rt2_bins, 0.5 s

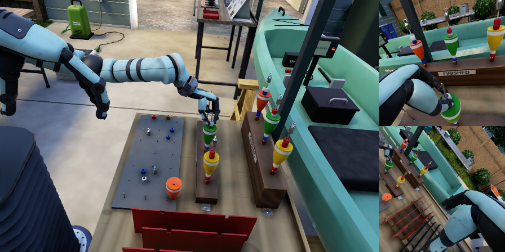R 408 -229 446, 0 0 -100, 100 0 0, 81, tips 13 -10 103, 18 89 104, 3 90 105. L 697 93 159, 17 -47 -87, -94 -34 0, 4, tips 13 -27 104, 14 -49 105, 5 -38 53. Base. Camera 515 -477 616, 15 76 -63, 99 -14 7

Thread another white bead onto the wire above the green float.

0 128 128 128 128 128 128 0 128 128 128 128 128 128 128 128 128 128 127 120 128 128 128 255 128 128 128 128 128 128 128 128 128 128 128 128
